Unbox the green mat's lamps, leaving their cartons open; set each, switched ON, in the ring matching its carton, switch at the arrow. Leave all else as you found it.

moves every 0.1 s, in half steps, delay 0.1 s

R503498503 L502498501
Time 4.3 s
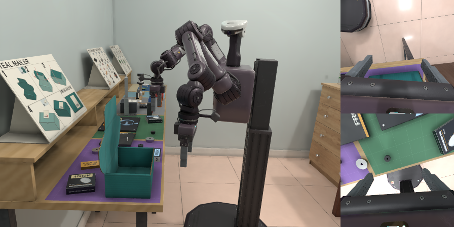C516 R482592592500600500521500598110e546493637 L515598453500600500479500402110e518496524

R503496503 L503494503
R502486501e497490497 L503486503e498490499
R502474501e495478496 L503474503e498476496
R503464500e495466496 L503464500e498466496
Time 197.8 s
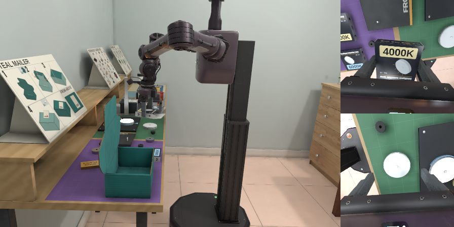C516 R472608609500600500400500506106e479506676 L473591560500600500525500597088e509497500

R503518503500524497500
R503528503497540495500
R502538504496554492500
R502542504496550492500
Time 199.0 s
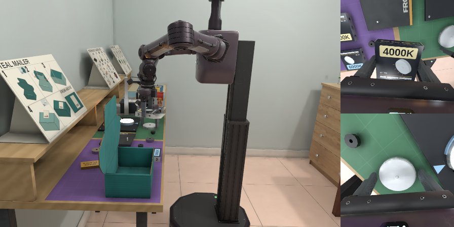C516 R473624610507600496415508552090e479520677 L473591560500600500525500597088e509497500

R502498501500500500497
hold
R502498501500500500497
hold
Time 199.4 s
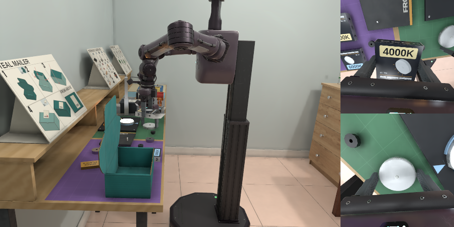C516 R473624610507600496415508552084e479520677 L473591560500600500525500597088e509497500

R503498503500500500497
hold
R502498501500500500497
R502500501
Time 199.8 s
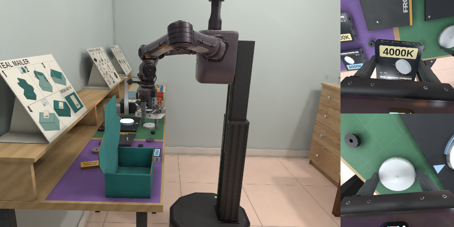C516 R473624610507600496415508552083e479520677 L473591560500600500525500597088e509497500

R502500501499500502497
hold
hold
R503492503
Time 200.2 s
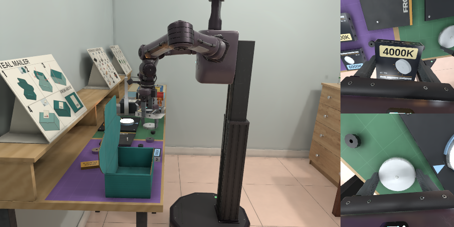C516 R473624610506600496415507552083e479520677 L473591560500600500525500597088e509497500

R503480503
R502464501
R503450503
R499436504500502500500
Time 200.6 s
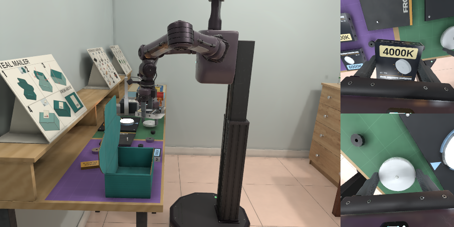C516 R473617610506600496415507552083e479516679 L473591560500600500525500597088e509497500

R495430506501504498500e500460510 Le496500505
R481432507500510500500e498458512
R466440513500520500500e502456510
R445454522500530500500e504458508
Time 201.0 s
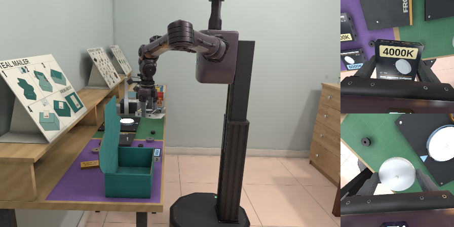C516 R468602611506600496420507559083e479507682 L473590560500600500525500597088e509496500

R430468528500536500500e504474508
R419480532500540500500
R412490534500540500500
R412496534500540500500
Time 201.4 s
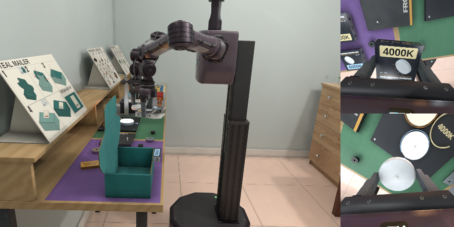C516 R450598618505600494441507580083e480504684 L473591560500600500525500597088e509497500

R414500532502542501500
R414504532502542501500
R415508534499542502500
R423518530499540502500e496520461
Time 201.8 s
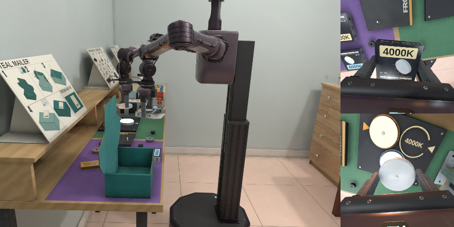C516 R430599625503600493470507595083e479507680 L473591559500600500525500597088e509497500

R433530528499536502500
R449542520499528502500
R467552514500520500500
R484548507500512500500
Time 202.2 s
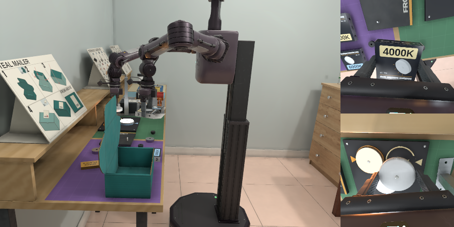C516 R418608629502600492492508599083e479515670 L473591560500600500525500597088e509497500

R496540505
R502528504
R506516502500500503500
R506506502
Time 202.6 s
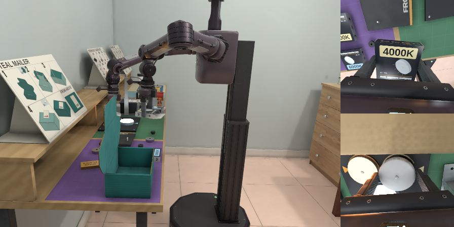C516 R417615629501600492494508600083e479519667 L473591559500600500525500597088e509497500

hold
hold
hold
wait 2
R507498504
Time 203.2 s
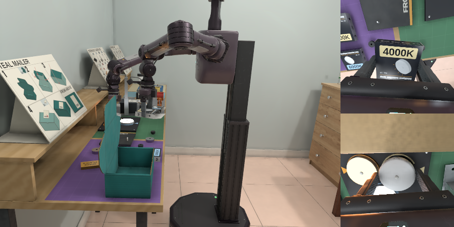C516 R417616629500600492494508600083e479520667 L473591559500600500525500597088e509497500

hold
hold
hold
R505500504
R505506504
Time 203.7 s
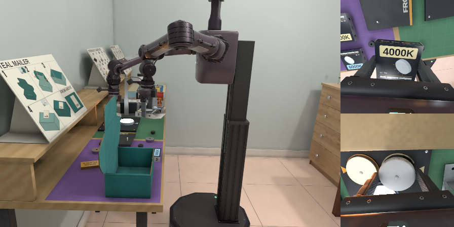C516 R417616629500600492494508600083e479520668 L473591560500600500525500597088e509497500

R505512504
R505514504
R505514504
R505512504
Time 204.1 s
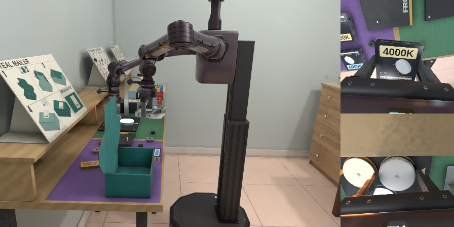C516 R417619630500600492494508600083e480522666 L473591560500600500525500597088e509497500

R505508504
R505506504
hold
hold
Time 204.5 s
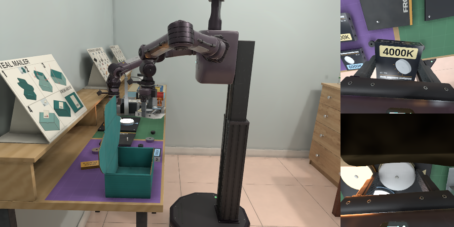C516 R417621630500600492494508600083e480523665 L473591559500600500525500597088e509497500

hold
hold
R503498503
R500498503
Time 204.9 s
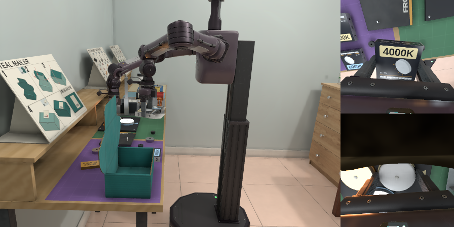C516 R417621630500600493494507600083e480523665 L473591560500600500525500597088e509497500

R497498503
R497498503
R497498503
R495498503
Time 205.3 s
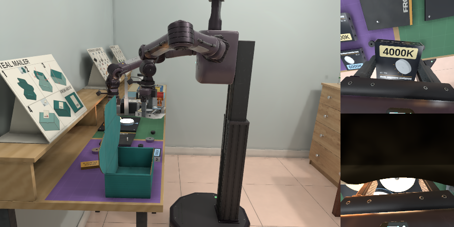C516 R416621630501600493494508600083e480524661 L473590560500600500525500597088e509497500

R497498503
R499498504500500503510
R501498506499500502506
hold
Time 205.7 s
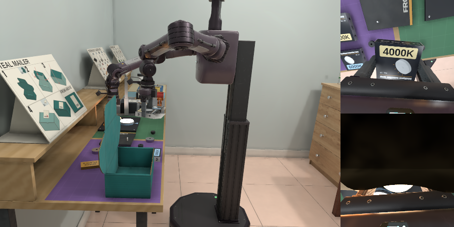C516 R416621630501600492493508599083e481524661 L473591560500600500525500597088e509497500

R502500507
hold
hold
hold
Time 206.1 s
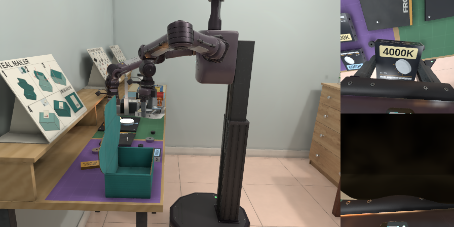C516 R415621630501600492494508599089e480524662 L472591560500600500525500597088e509497500

R507496504
hold
hold
hold
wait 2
